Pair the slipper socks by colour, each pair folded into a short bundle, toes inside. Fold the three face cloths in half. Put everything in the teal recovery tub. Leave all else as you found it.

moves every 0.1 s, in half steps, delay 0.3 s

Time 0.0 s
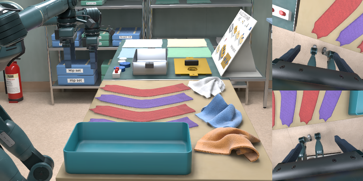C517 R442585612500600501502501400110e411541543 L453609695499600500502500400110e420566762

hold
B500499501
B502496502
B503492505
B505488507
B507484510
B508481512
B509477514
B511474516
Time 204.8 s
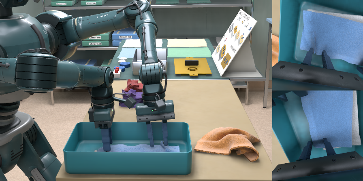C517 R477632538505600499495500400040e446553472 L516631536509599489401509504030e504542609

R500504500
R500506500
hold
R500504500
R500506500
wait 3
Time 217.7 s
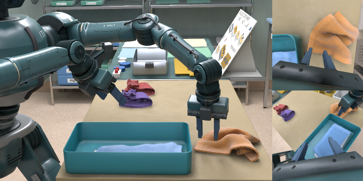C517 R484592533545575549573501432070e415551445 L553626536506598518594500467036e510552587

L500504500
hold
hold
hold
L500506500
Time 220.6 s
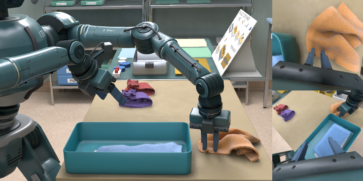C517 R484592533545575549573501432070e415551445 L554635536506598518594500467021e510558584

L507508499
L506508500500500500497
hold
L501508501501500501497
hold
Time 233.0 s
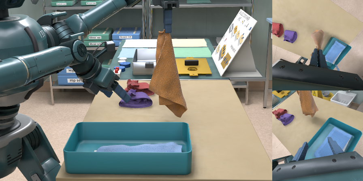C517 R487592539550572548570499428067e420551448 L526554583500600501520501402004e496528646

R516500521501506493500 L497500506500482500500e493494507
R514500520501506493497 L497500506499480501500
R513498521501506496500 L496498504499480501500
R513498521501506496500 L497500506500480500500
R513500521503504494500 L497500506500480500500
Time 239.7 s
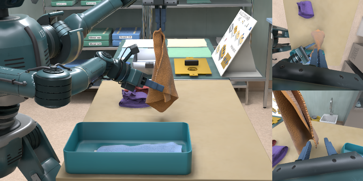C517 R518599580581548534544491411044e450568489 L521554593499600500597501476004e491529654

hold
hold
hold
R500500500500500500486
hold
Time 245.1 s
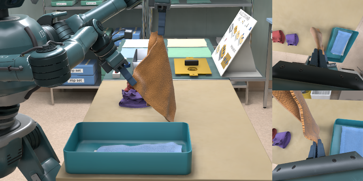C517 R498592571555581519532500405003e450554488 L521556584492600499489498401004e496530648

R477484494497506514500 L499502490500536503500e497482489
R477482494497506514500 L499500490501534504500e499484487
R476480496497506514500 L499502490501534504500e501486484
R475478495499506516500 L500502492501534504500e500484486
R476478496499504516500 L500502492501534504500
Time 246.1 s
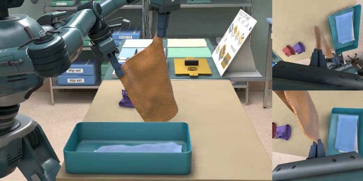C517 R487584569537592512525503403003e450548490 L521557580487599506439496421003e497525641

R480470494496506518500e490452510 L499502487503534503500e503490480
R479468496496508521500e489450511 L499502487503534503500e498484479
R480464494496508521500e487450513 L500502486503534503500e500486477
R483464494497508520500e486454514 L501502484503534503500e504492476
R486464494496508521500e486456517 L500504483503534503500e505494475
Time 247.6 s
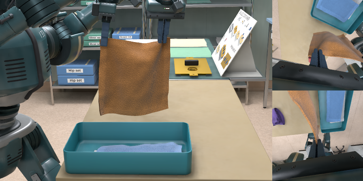C517 R476559564483599500505501400003e443521504 L520559568491597523401493491003e498517625

hold
hold
hold
hold
hold
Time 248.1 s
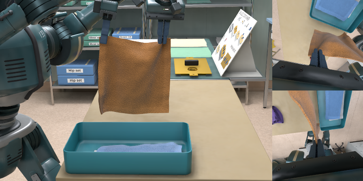C517 R476557564479598500503500400003e442519506 L520559567492597524400493495003e498517624

hold
hold
hold
hold
hold
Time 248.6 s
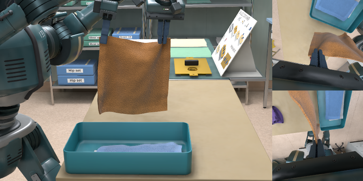C517 R476557564479598500503500400003e442519506 L520559567492597524400493494003e498517624

hold
hold
hold
hold
hold
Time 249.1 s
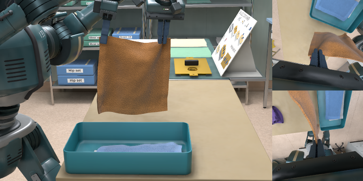C517 R476557564479598500503500400003e442519506 L520559567492597524400493494003e498517624

hold
hold
hold
hold
hold
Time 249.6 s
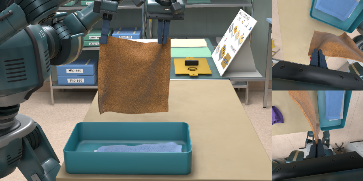C517 R476557564479598500503500400003e442519506 L520559567492597524400493494003e498517624

hold
hold
hold
hold
hold
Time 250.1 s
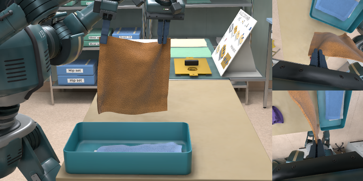C517 R476557564479598500503500400003e442519506 L520559567492597524400493494003e498517624

hold
R499500499500502500500 L500498497
R499500496e494490497 L500496494500502500500
R497500494500502500500e490484496 L499492490
R494500494e490484496 L497490489497502500500
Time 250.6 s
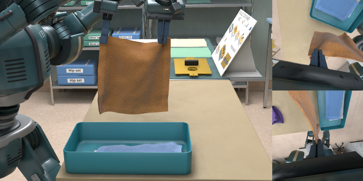C517 R476557564479598500503500400003e442519506 L520559567492597524400493494003e498517624

R493500493500502500500 L496488484497502500500
R494500489500504500500 L496488482497502500500
R494500486500504500500 L496490476497504500500
R493500484500504500500 L497490475497504500500
R491502480 L494494472497504500500
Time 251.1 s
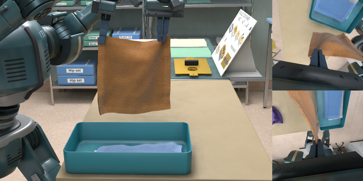C517 R475557562479598500502500400003e440517504 L520556564492597523400493496003e498516622

R490502476500504500500 L494498469
R491502472 L493502465500502500500
R491504469499504501500 L491502463500504500500
R490506468 L491502463e497492469
R491506469500504500500 L493504468500502500500
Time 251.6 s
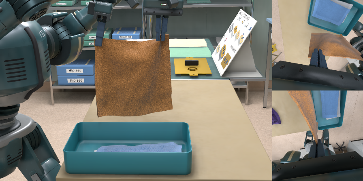C517 R472558557480598500499500400003e439516498 L518555557493598521400493499003e498515616

R493506476 L494504475500502500500
R494508483 L497506480
R497516492503502500500 L499512487499502499500
R499522496506504500500 L497520492499502499500
R499530496507502499500 L499530496500502500500
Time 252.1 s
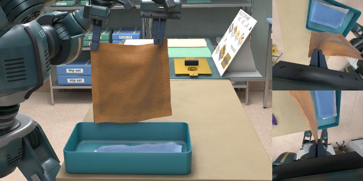C517 R470559549479598501497500400003e437516490 L516556548493597521400493501003e498514608

R500534497507502499500 L499536496
R499538499507502501500e500514480 L499538496500502500500
R500536497507502501500 L499538496
R500534494507502499500 L500536494e503506497
R500532492507502499500 L500532492
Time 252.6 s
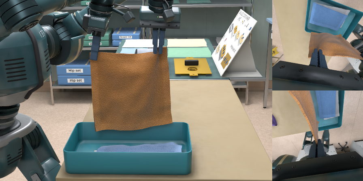C517 R470567548480598506495505400003e437520484 L516563546494598521400493503003e500516607

R499530487506500500500 L499528487
R498528484506500500500 L498528484
R500524483507500499500 L498526482
R500520483506500500500 L498520482
R500512489 L500512489
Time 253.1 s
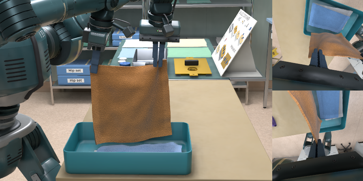C517 R469576546480597512494511401003e437524479 L516572544494598521400493503003e501518606

hold
L500500500
hold
hold
hold
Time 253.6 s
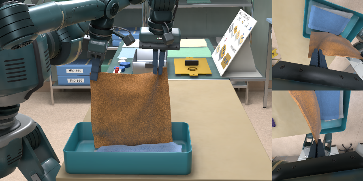C517 R469579543480597515494514401003e436528474 L516575541494598521400493503003e502520603

R500506489504500499500 L500506489497502500500
R498512479506500500500 L498512479
R498514470507500501500 L498514470497500500500
R498512470506500500500 L498512470
R498512470506500500500 L498512470497500500500
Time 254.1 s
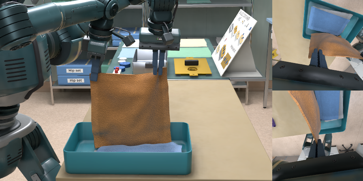C517 R469580542480597515495515401003e436528473 L516576540494598520400493504003e502520602

R498512470506500500500 L498512470497500500500
R498514470e483508475 L498514470496500501500
R498516470 L498514470496500501500
R498514473 L498514473494500500500e497502480
R498514473 L500516472494500500500
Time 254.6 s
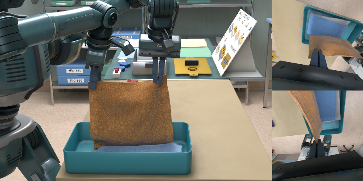C517 R469584533480596521495520402003e432533465 L515580532494598518400493504003e502523596

R498514470 L500516472494500500500
R498516470 L498516470494500500500
R497516472 L498514470494500500500
R498516473 L497516472494500500500
R500516472 L498518473494500500500
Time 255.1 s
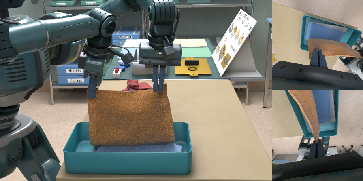C517 R469588525480596521495520402003e428535460 L515584524494599513400493504003e502525591

R500518472 L498518473494500500500
R498518473 L498518473494500500500
R498518473 L498518473494500500500
R498516476497502500500 L500516475493500501500
R498516476e489498492 L498516476493500501500
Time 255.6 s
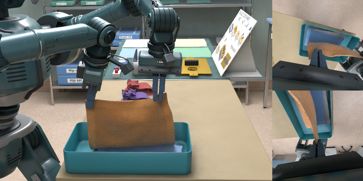C517 R468592518480596521495520402003e425538455 L514588516493599508400493505003e502528586

R498516479497500500500e489498492 L498514479494500500500
R498514482 L498514482496500499500
R500512486 L498512484496500499500
R500510489 L500510489
R500506492 L500506492497500500500
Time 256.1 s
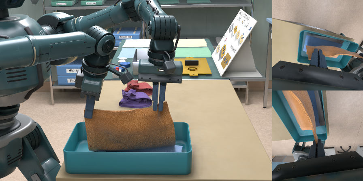C517 R468597512480596519494518402003e422539452 L514593510493600503400493505003e503531582

R500504492 L500506492
hold
R500502500
hold
hold
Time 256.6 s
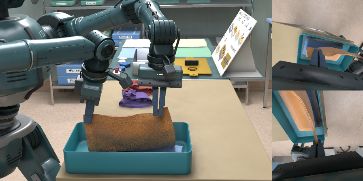C517 R468599509480596519494518402003e421541451 L514595507493600501400493505003e503533581

R500500500500500500500
L500500500499500501500e499494501
R500504500497500500500 L500504500497502500500
R500510500 L500510500496502501500
R501516501494500500500 L500516500493500501500
R500520503493500501500 L500520503492500500500
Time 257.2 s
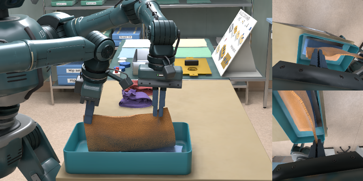C517 R468599509480596518494518402003e421541451 L514595507493600500400493505003e503533580

R500522506492500500500 L500522506489500500500
R500522508492500500500 L500522508489500500500
R502518516490500501500 L500518514490500501500
R503514520489500500500 L502514521493500501500
R502512524489500500500 L502512527494500500500
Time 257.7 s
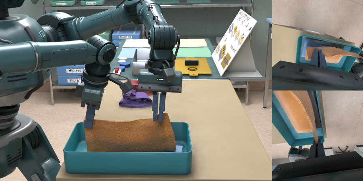C517 R468603510480597513495512401003e423541452 L514599508493600494400493506003e505534585

R502510527492500500500 L500510528494500500500
R502510527492500500500 L502508527496500501500
R502510527492500500500 L502510527496502501500e504498532
R502508527492502500500 L502510527494502500500
R502508527492502500500 L502508527
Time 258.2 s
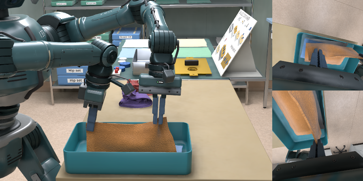C517 R468607515479598504495503400003e429541458 L514603513492599487400493506003e508535594

R502510527492500500500 L502508527497500500500
R503510525492500500500 L502510527496500501500
R502510524492500500500 L502512527
R502510524493500501500 L502514524497500500500
R500512523494500500500e517496528 L502514524
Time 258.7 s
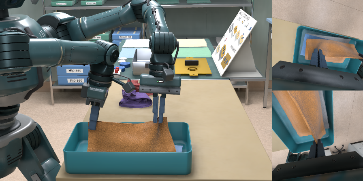C517 R468610522479598497495495400003e436540465 L514606521492598483401493507003e509536603

R502512521494500500500e516496527 L502514527
R502512521494500500500e516498527 L502514527497500500500
R500514520494500500500 L502516524
R502514518494500500500 L502518524
R502514518494500500500 L500520523
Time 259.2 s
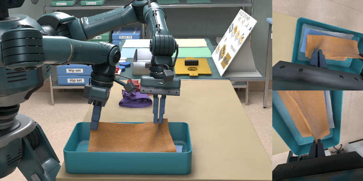C517 R469613529479597491495489401003e441540473 L515609528492598481401493507003e510538611

R500516517494500500500 L502520521
R500516517494500500500 L500520520
R500516514 L500518517
R501514510497500500500 L500516514
R501512507 L501514510e499498507
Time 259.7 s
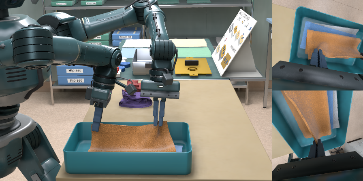C517 R469617534479597486495484401003e444541479 L515614534492598479401493507003e510540617

R500508506 L501510507
R500504503
hold
L500500500
hold
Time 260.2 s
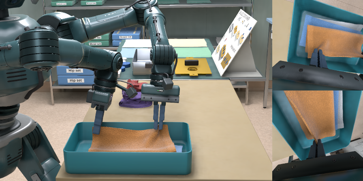C517 R469620537478596484495483402003e446543483 L515618537492598479401493507003e510541620

R500500500497500500500
R500504503 L500504503
R501506507 L503508506
R501510510 L503512508497500500500
R500512511497500500500 L503514508
R499514510 L503516508
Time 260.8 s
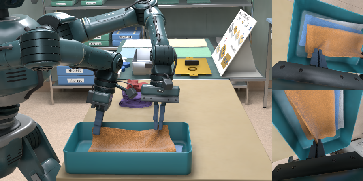C517 R469621537478596483495482402003e447543484 L515619538492598480401493507003e510541620

R500512508 L503516508499498501500
R500512506 L503516506497498500500
R500514506 L501514504
R499514504 L501514504
R500512503 L501514504
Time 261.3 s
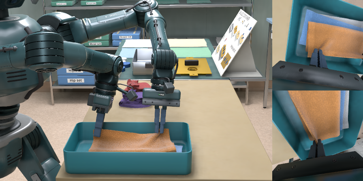C517 R469624540478596482495481402003e448545487 L516623540491597478400493507003e511543622

R500510503 L500512503497500500500
R501508501 L499508501
R500504500 L500504500
L500502500
hold
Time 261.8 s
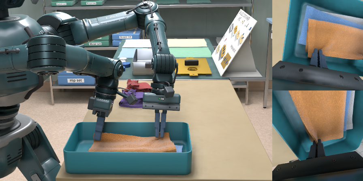C517 R469627541478596482495481402003e449547488 L516626541492597476400493507003e511545623

hold
hold
R501498507500500500515 L503496500500500500512
R500496514500500500533 L506494500500500500527
R500496517 L506492500
R502496516 L504494499
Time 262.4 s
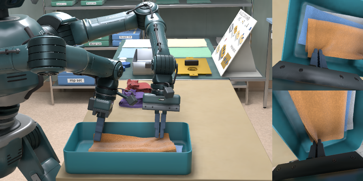C517 R469627541478596482495481402004e449547488 L516626541492597476400493507003e511546624

R501496510 L501496499
R500498503
L500500500
hold
hold
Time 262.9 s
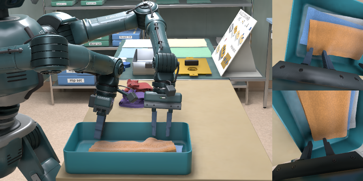C517 R469626544478596482495481402036e450547491 L517625541492597476400493507030e511545624

hold
R500492500 L500490500
R500480500 L500480500
R500468500 L499468501
R500462500 L500462503e494480506
R499456501 L500456503
R500452500500500500505 L499454504500498500505
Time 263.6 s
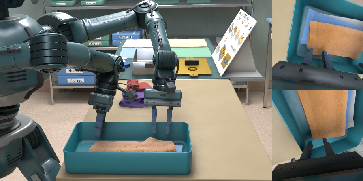C517 R469624544478596482495481402036e450546490 L517622541492597476400493507030e510545624

R500454497503502497500 L500454514504490499500
R499460493506504491506 L500456528510482496507
R497464486508506489500 L497460545511478494500
R496464479508506489505e473470459 L495466559511476494506e478476545
R494466472508506489500 L496476569510474496500e475482551
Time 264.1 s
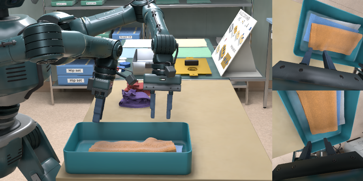C517 R469612544480597484494482402045e448540488 L517610543494597477400494502039e509540627

R491470469508506489504 L495484571510474496507
R490474465508506489500 L493494572507472499500
R491476463508506489505 L493500572504470501506e478532565
R491480463508504489500 L492502576503470503500e474542569
R491482463508504489504 L492502579503470503507
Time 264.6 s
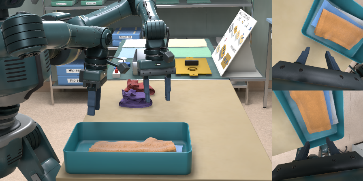C517 R468603537490599493486491401054e440533477 L516603560503599486402500478053e503535639

R490484465506506491500 L492500585503470503500
R490486468503508494505 L491502586503470503507
R488488469501508499500 L492502591504470501500
R488488466500508500504 L491502592504470501507
R488486466499506501500 L489502593503468503500
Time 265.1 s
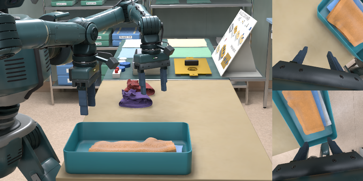C517 R465598527500600500481500402067e430531463 L514603581504599489412498452070e494545658

R487486468499506501505 L491504595503468503507
R487488468500508500500 L491504598503470503500
R487490465500508500504 L489502596504470501507
R486490466500508500500e467494479 L489502593504470501500e428548527
R486490466500508500504e467492482 L489504593503470503506e427524526
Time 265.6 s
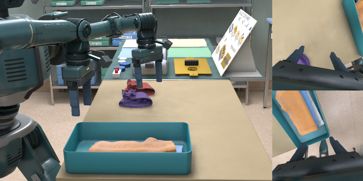C517 R462594519500600500474500403077e422530456 L511604606505600492430498429087e477563675

R486490466500508500500 L491504595504470504500e424506526
R487490465499506501505 L491504592503468503507e425492522
R487492465499506501500 L491504586503470503500e432482517
R486492466500508500504 L489504582503470503503e435478515
R484492465500508500500 L491506578504474501500e442474510
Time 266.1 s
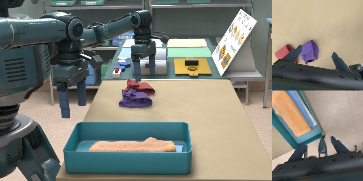C517 R458591509500600500467500406089e413530450 L508605631504600496453498412105e457574683

R484492465500508500504 L491508575503478503500e448468507
R484494465500506500500 L492514571501480501500e449464506
R484496465500506500505 L491520569501482501500e452470503
R483496463500508500500 L491524569501484501500e465490499
R486496463500508500503 L492528565500484503500
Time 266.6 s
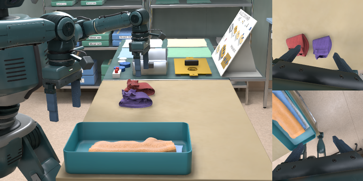C517 R455589500500600500461500408098e404530445 L505607653502600499476499403110e440568686

R486498466499506501500 L492530559500486503500
R486498469499506501503 L492528554501486501500
R487498473500506500500 L493524544501488501500
R490500479500504500500 L496520535501490501500
R493500484 L497514528501494501500
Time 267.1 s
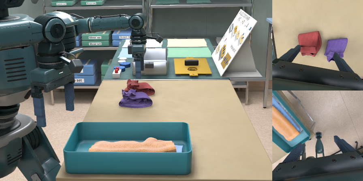C517 R450588490500600500455500411109e395533441 L503614670501600499490499400110e430565686

R494500489500502500500 L497510520500496500500
L499506510
R500500497
hold
hold
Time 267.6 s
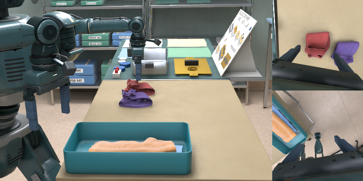C517 R448588486500600500453500412109e389534439 L502618678500600500497500400110e427565686

L500510500
L500522503
L500530506500498500500
L501534507e500508500
L501536504e500510500
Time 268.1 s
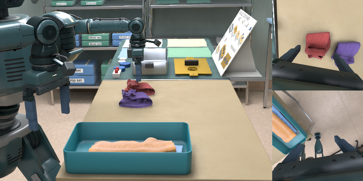C517 R448588485500600500452500412109e389535439 L502619678500600500497500400110e427565686

L501536501e500510500
L500534500e504510499
L499534499
L500532500
L500528500
